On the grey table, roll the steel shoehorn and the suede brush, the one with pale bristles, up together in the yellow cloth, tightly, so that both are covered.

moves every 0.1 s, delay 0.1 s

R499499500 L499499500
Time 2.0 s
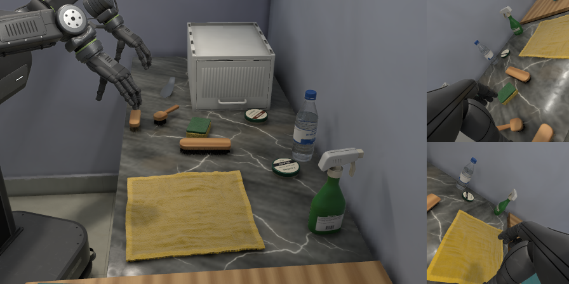C532 R445625495500600500597500477081t513490603i518589604m503590605r489590602l476588586e361584455 L437640587500600500403500523081t513510603i518411604m503410605r489410602l476412586e395586666

B498503505
B493510518
B485520536
B478528552
R497497507 B474534563
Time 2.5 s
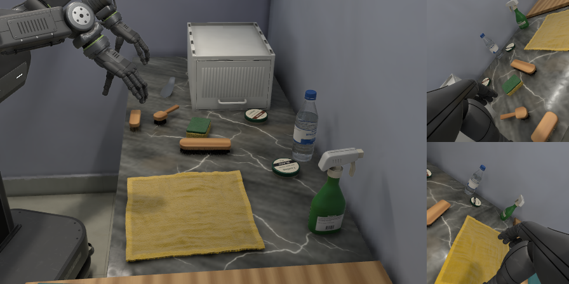C532 R448626508499600501599501484081t513490603i518589604m503590605r489590602l476588586e364584462 L433640600500600501401499516081t513510603i518411604m503410605r489410602l476412586e388586674

B472537568
B472537567
B474533560
B479526549
B486518534
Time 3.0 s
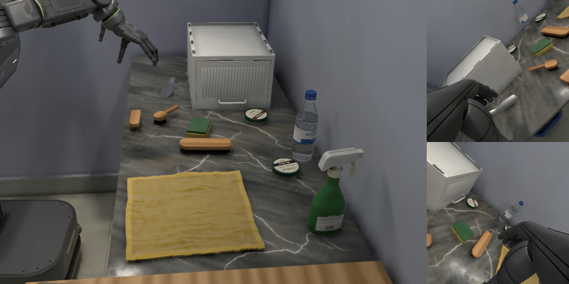C532 R446625562500600499600500507081t513490603i518589604m503590605r489590602l476588586e377584495 L411640647500600499400500493081t513510603i518411604m503410605r489410602l476412586e351586707

B494509516
hold
hold
hold
hold
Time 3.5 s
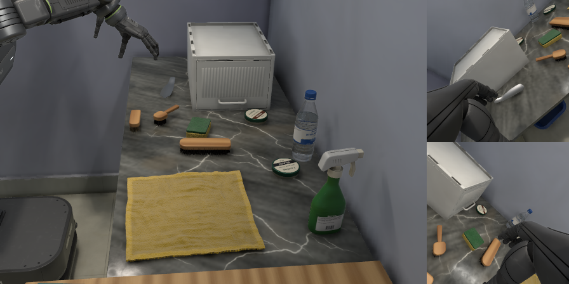C532 R446626569499600500599501511081t513490603i518589604m503590605r489590602l476588586e379584504 L407640653499600500401499489081t513510603i518411604m503410605r489410602l476412586e340586714

hold
hold
hold
hold
hold
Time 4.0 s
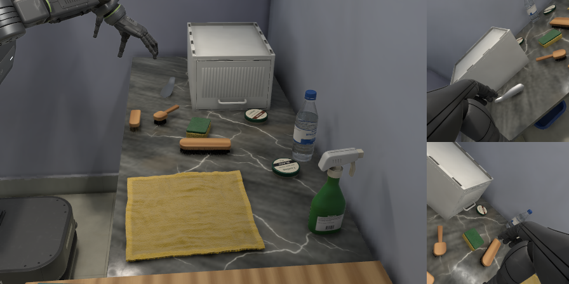C532 R445625570500600500599500511081t513490603i518589604m503590605r489590602l476588586e379584504 L406640654500600500401500489081t513510603i518411604m503410605r489410602l476412586e340586714

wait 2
Li499500500m500504500r500501500
Li498500500m500524497r500515501l500505502
Li496500500m501545480r500540492l503528506
Li496500500m501544466r502553467l506550491
Lm501526463r502538454l506547467
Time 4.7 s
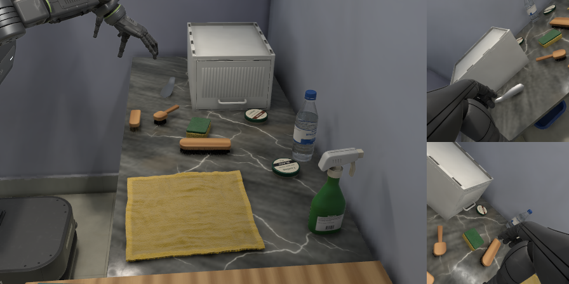C532 R445625570500600500599500511081t513490603i518589604m503590605r489590602l476588586e379584504 L406640654500600500401500489074t513510603i516411604m504437600r489429602l477422590e340586714

Lm500509477r502515467l502526462
Lm501502490l501504474
Lm501501497l501499492
R499502501t500502501i500498501m500498500r500498500l500499501 L501501500t500498501i500502501r500500496l500499496
R496517507t500507501i500493501m500492500r500492500l500495503 L515511502500502500500t500493501i500507499m500500499l500500498
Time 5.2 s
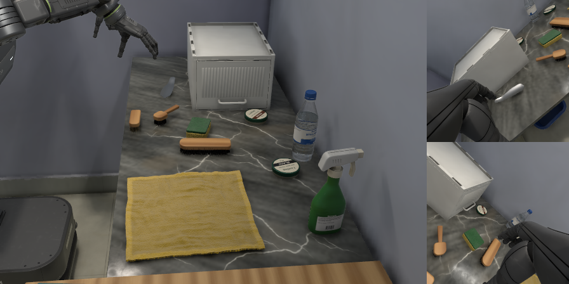C532 R445625570500600500599500511081t513490603i518589604m503590605r489590602l476588586e379584504 L406640654500600500401500489060t513511603i513412604m505463563r492467559l482467552e340586714

R492536516t500511501i500488501m500488500r500488500l500491504 L531523504500504500500t500490498i500512494
R490551522500501500500t500512500i500488500m500488500r500488500l501491504 L545533506500506500500t500488494i500512489e529521496
R490557525t500512500i500489500m500488500r500489500l501492503 L550537507500507499500i500510488
R489558524i500497500m500498500r500494500l500495502 L551538508500507499500i500503494
R489558524t500502500i500499500m500499500r500499500l500495501e520515517 L550538508500507499500i500502496
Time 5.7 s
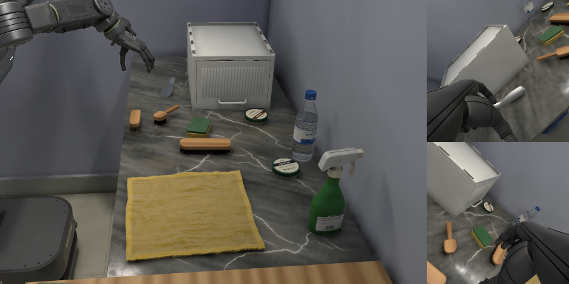C532 R443640576500600500599500510058t513504604i518574605m503575605r490575602l477577591e383587507 L419649656499600500400499495034t517492603i513429595m505463562r492467556l482467550e348591713

R488559522501501500500t500504500i500499500m500499500r500498500 L550538507500507499500t499504490
R489559522t501514499i500493500m500495500 L550539506500507499500t499501489i500501499
R490559521t500501500i500498500m500497500 L549540507500506498500t499498493e532529484
R491557520 L548542507500505498500t500496494e530530483
R493541514 L546543507500505499500t500498501i500503500e530532480
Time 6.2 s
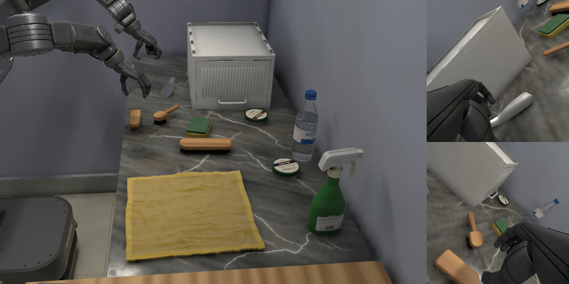C532 R438666586500600500600500509042t513515604i518569606m503571605r490571602l477572592e392595516 L441666660499600500400499505034t513493594i513431591m505463562r492467556l482467550e362600707

R495521507 L543542506500505499500t500501500i499500500e530530476
R498506501 L530531503t500499499i500499500
Rt500499500 L516516501t500499497
Lt500499498
hold
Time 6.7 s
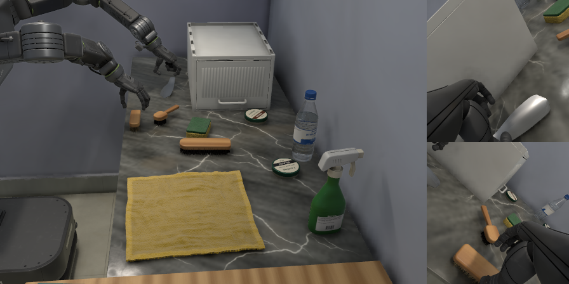C532 R437677590500600500600500509050t513509604i518570605m503571605r490571602l477572592e396601520 L457681662499600500401499511031t513491592i513431591m505463562r492467556l482467550e372611700

R499499500
L499500500
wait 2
L498499500
hold
R499499499
hold
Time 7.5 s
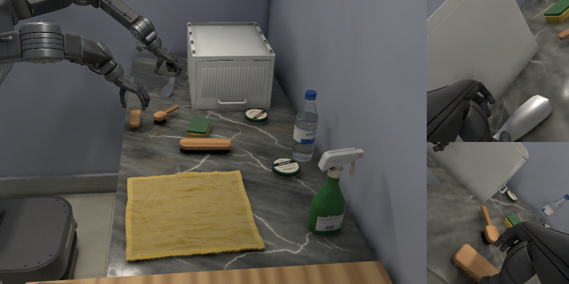C532 R436676590500600500600500509050t513508604i518570605m503571605r490571602l477572592e396601520 L457681663500600500401500511031t513490591i513431591m505463562r492467556l482467550e372611700

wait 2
R498510500500501500500
R498520500
R498527499
R499526499500501500500
R499521499
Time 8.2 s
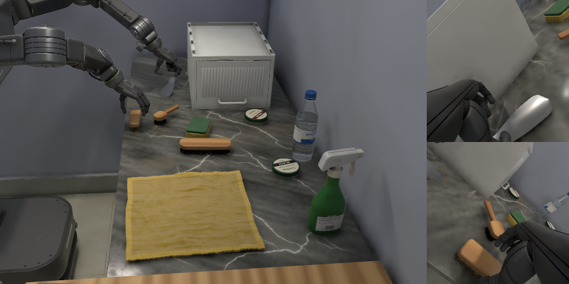C532 R436683590499600500600501508050t513508604i518570605m503571605r490571602l477572592e397604521 L457681663500600500401500511031t513490591i513431591m505463562r492467556l482467550e372611700

R499516500500501499500
R499510500
hold
R499501499
Rt500503500i500498500m500497500r500497500l500497500
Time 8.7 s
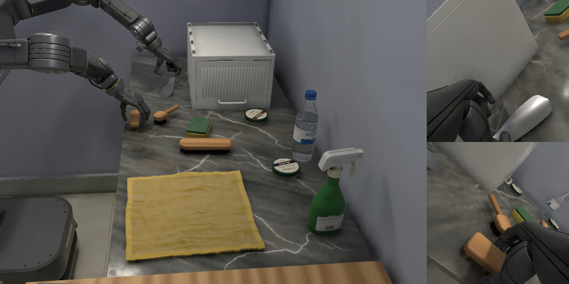C532 R436689590500600500600500507050t513508604i518570605m503571605r490571602l477572592e398608522 L457681663500600500401500511031t513490591i513431591m505463562r492467556l482467550e372611700

Rt500505500i500495500m500495500r500495500l500495500
Rt500505500m500495500r500495500l500495500
Rt500504500i500495500m500495500r500495500l500495500
Rt500504500i500495500m500495500r500495500l500495500
Rt500504500i500495500m500495500r500495500l500495500
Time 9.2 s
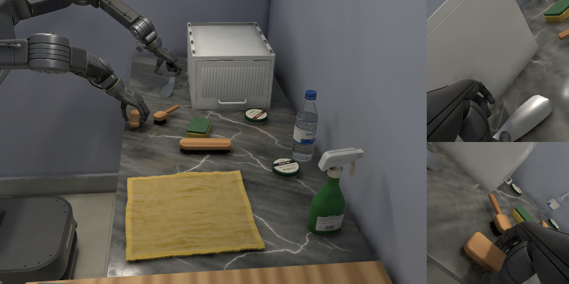C532 R436689590500600500600500507039t513514605i518565606m503564605r490564602l477565592e398608522 L457681663500600500401500511031t513490591i513431591m505463562r492467556l482467550e372611700

Rt500504500i500494500m500495500r500495500l500495500
Rt500504500i500494500m500495500r500495500l500495500
Rt500499500i500499500m500494500r500495500l500495500
Rt500506499i500497499m500499499r500495500l500496500
Rt501516497i500494498m500499499r500498499
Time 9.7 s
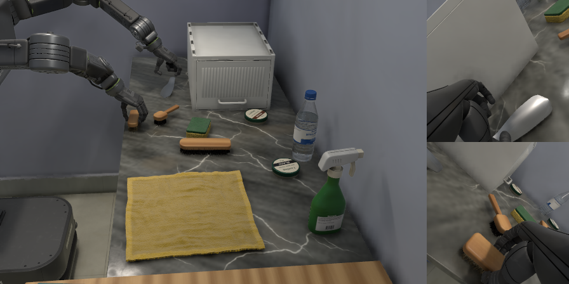C532 R436688590500600500600500507032t513514605i518559606m503558606r490558603l477558592e398608522 L457681663500600500401500511031t513490591i513431591m505463562r492467556l482467550e372611700

Rt501525493i500489497m500497498r500498499
Rt501524493i500488497m500495498r500497499
Rt500523493i499486496m500494498r500497499l500499500
Rl500498500
hold
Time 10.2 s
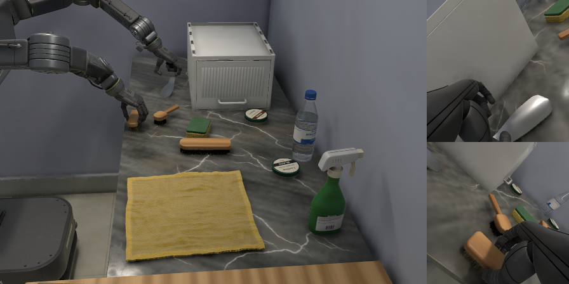C532 R436689590500600500600500507029t514518604i517559605m503559605r489558602l477556592e398608522 L457681663500600500401500511031t513490591i513431591m505463562r492467556l482467550e372611700

hold
R499489500 L498499500500501500500
R499477498 L498498500
R498463490e490477489
R497456480500499500500e483472477 L498498500500501499500
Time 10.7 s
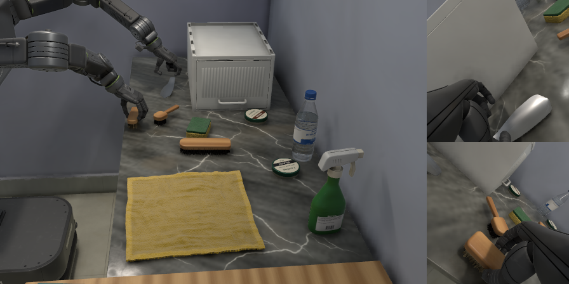C532 R436684589500600500600500507029t514518604i517559605m503559605r489558602l476556592e398606522 L457681663500600500401500512031t513490591i513431591m505463562r492467556l482467550e372611700

R496458464e475475464
R495464451500498500500t499523494l501498500
R494470442500498500500e462497445
R494473443500498500500e460506445
R495481459e471509462
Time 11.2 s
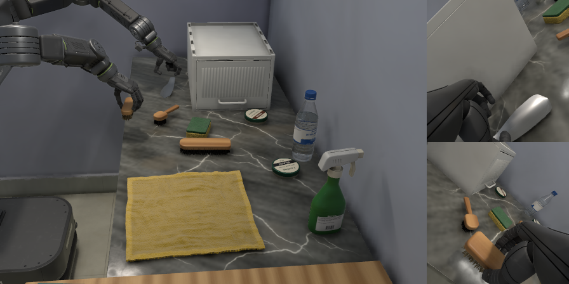C532 R435668572501600500600499510029t514517605i517559605m503559605r489558602l477555592e387598505 L457681663500600500401500513031t513490591i513431591m505463562r492467556l482467550e372611701

R497490479t498523493i500487497
hold
hold
hold
L499511499500499500500
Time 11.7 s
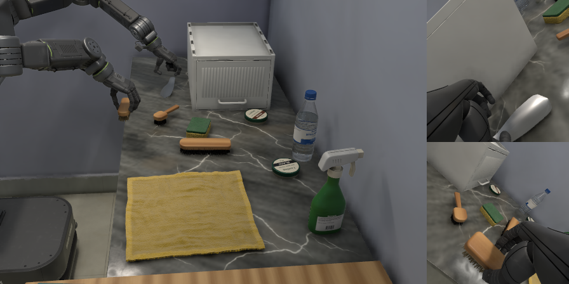C532 R435665564500600500599500510029t513517605i517559605m503559605r489558602l477555592e379600495 L457681663500600500401500513031t513490591i513431591m505463562r492467556l482467550e372611701

L499522499
L499530499500498500500
L499529500
L499525500
L499519500500499500500
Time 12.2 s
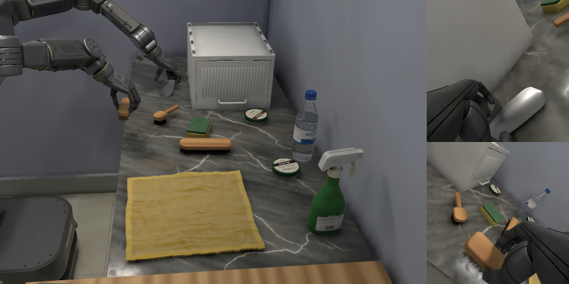C532 R435665564500600500599500510029t513517605i517559605m503559605r489558602l477555592e380600495 L457691662500600500401500511031t513490591i513431591m505463562r492467556l482467550e374615699

L499511500
hold
hold
Rt497523493
Lt500498500i500503500
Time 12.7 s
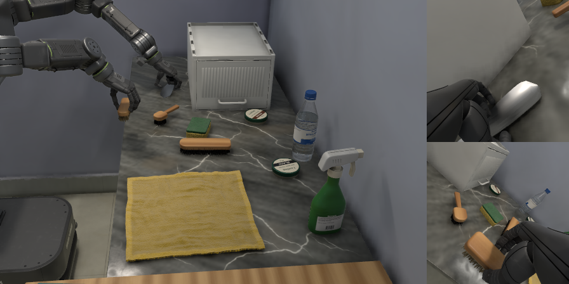C532 R435665564500600500599500510029t513517605i517559605m503559605r489558602l477555592e380600495 L457695662500600500400500510031t513490591i513431591m505463562r492467556l482467550e374618699

Lt500495500i500505500
hold
Lt501495500i501505500
Li501505500
Lt500499500i500503500
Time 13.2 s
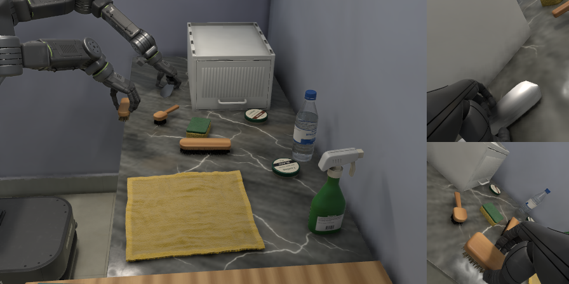C532 R435665564500600500599500510029t512517605i517559605m503559605r489558602l477556592e380600495 L457695662500600500400500510023t513485591i514436591m505463562r492467556l482467550e374618699

Li500502499m500500499l500500499
Lt499497499i500503499m500500497r500500498l501500498
Lt500497499
Lt501495499i501504499m500500497r500500497l501500498
Li501505499m500500497l500500498
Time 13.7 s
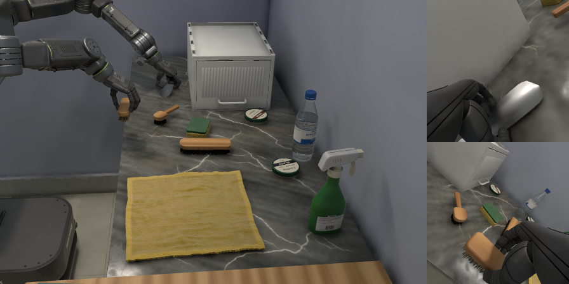C532 R435665564500600500599500510029t512517605i517559605m503559605r489558602l477556592e380600495 L457695662500600500400500510022t513485591i514438591m505463560r492467554l483467548e374618699

Lr500500498l500500498
Rm501495499l500497499 Lm500500497r500500498l500500498
Lr500500498
hold
Lm500500498r500499498l500499499
hold
L499496500
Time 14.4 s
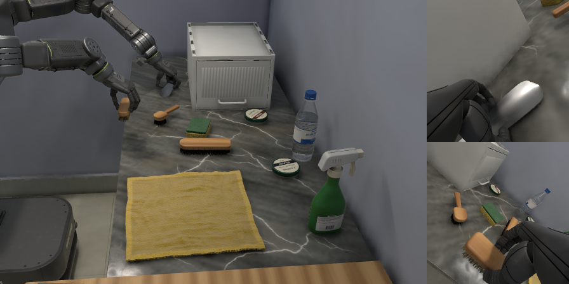C532 R435665564500600500599500510029t512517605i517559605m504559605r489558602l476555592e380600495 L457695662500600500400500510022t514485591i514438591m505463555r492466550l482466545e374618699

L499492500
L499484500e498490501
L498478499e498487501
L494473495r500499499l500499499e497484502
L488472488500499500500
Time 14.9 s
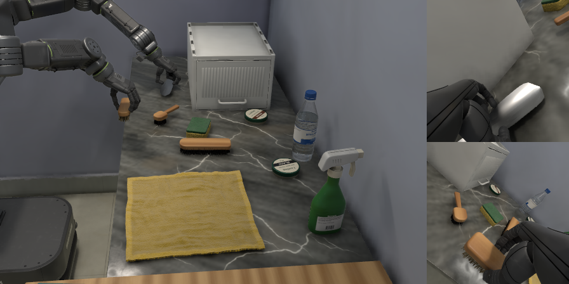C532 R435665564500600500599500510029t512517605i517559605m504559605r489558602l476555592e380600495 L457690662500600500400500510021t514484591i514439591m505463554r492466549l482466545e374616699

L477473477500498500500
L468476466500497500500
L462478459500496500500
L459479456500495500500e501484494
L458479455500495500500e503483491
